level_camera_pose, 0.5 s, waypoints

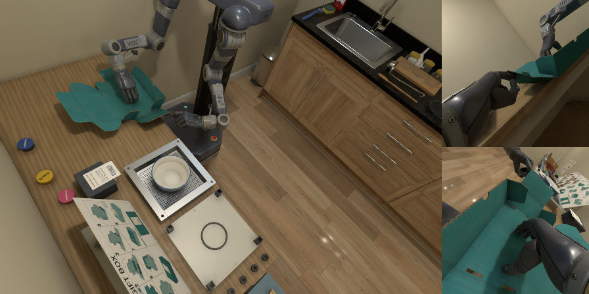R -259 1018 942, 0 100 -1, 65 -1 -76, 81, tips 15 -3 124, 21 94 125, 5 93 124, -12 95 122, -28 96 107. L -20 1003 778, -76 65 -9, 64 76 7, 0, tips 33 -78 94, 28 -109 122, 6 -40 64, -10 -38 59, -22 -38 54. Base. Camera 1814, 17 82 55, 98 -21 0
R435754485500600499565499424081t500500500i500500500m500500500r500500500l500500500 L495751444424565491564576507000t500500500i500500500m500500500r500500500l500500500 B500500500

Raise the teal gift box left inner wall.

R435758486500600500565500424078t500504501i500499501m499499501 L479737455436576505576564494000t500500501i501498500 B501500500
